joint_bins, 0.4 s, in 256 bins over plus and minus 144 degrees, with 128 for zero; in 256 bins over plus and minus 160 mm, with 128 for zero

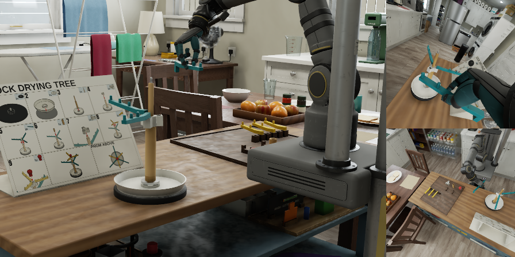R joints 15 20 18 85 35 80 -70, 451 118 316, -32 10 -94, 33 94 -1, 0, tips 14 31 104, 14 50 105, 5 38 53. Torso joints 579. Base. Camera -729 1270 495, 69 -69 -21, -70 -71 2

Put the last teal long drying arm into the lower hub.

122 135 133 122 121 138 120 0 128 128 128 128 128 128 128 128 128 128 128 128 128
